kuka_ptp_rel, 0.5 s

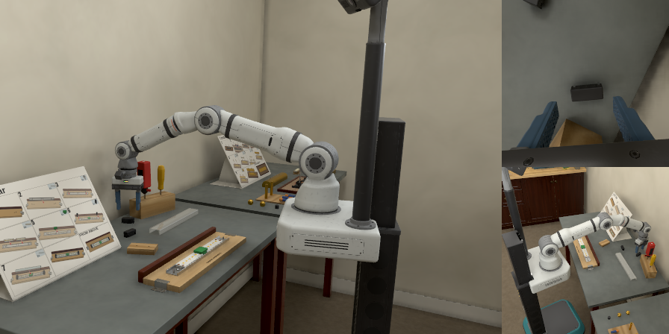R joints 9 69 48 0 63 72, 783 -119 66, 0 0 -100, 99 16 0, 64. Torso joints 609. Base. Camera 35 1494 587, 16 -97 -20, -98 -17 3

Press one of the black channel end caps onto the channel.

PTP_REL {A1 -0.08, A2 4.19, A3 -2.57, A4 0.00, A5 -1.60, A6 -0.38}
